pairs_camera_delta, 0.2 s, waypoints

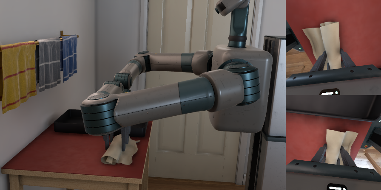R -103 197 1394, -6 100 -1, 99 6 -12, 57. L -113 214 1321, 0 89 45, -99 -6 12, 57. Base. Camera 539, 3 -97 -23

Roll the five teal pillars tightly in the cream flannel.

R: position x=+0 y=-4 z=-1 rotation rx=-0.3 ry=+0.0 rz=-0.1 grip=-3 | L: position x=-1 y=-4 z=-1 rotation rx=+0.1 ry=+0.2 rz=+0.2 grip=-2 | base forward=+0 left=+0 turn_left=+0.0
